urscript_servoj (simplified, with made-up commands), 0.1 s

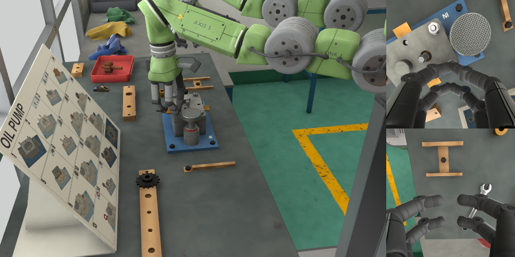R joints 33 -12 88 38 118 150 85, 444 -433 110, 0 0 -100, 100 1 0, 18, tips 18 -17 131, 18 17 130, -18 17 130, -18 -17 130. L joints -30 24 56 23 53 -138 -34, 538 -73 86, -6 3 -100, 45 89 -1, 0, tips 18 7 145, 18 -7 145, -18 -5 145, -18 5 145. Torso joints 818. Base. Camera 584 834 606, -10 -84 -54, -99 12 -2
right: servoj([0.5727, -0.2109, 1.5337, 0.6617, 2.0621, 2.6196, 1.4781])
right: rq_move(219)
right: set_thumb([0.018, -0.017, 0.131])
right: set_index([0.018, 0.017, 0.130])
right: set_middle([-0.018, 0.017, 0.130])
right: set_ring([-0.018, -0.017, 0.130])
left: servoj([-0.5277, 0.4213, 0.9855, 0.4094, 0.9239, -2.4046, -0.5917])
left: rq_move(255)
left: set_thumb([0.018, 0.007, 0.145])
left: set_index([0.018, -0.007, 0.145])
left: set_middle([-0.018, -0.005, 0.145])
left: set_ring([-0.018, 0.005, 0.145])
set_torso([0.818])
set_base([0.000, 0.000, 0.0000])

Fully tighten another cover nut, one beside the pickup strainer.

right: servoj([0.5717, -0.2091, 1.5329, 0.6607, 2.0617, 2.6195, 1.4788])
right: rq_move(218)
right: set_index([0.018, 0.016, 0.130])
right: set_middle([-0.018, 0.017, 0.131])
right: set_ring([-0.018, -0.016, 0.131])
left: servoj([-0.5388, 0.3748, 0.9794, 0.4941, 0.9190, -2.4140, -0.7994])
left: set_thumb([0.018, -0.016, 0.131])
left: set_index([0.018, 0.028, 0.121])
left: set_middle([-0.018, 0.029, 0.120])
left: set_ring([-0.018, -0.029, 0.120])
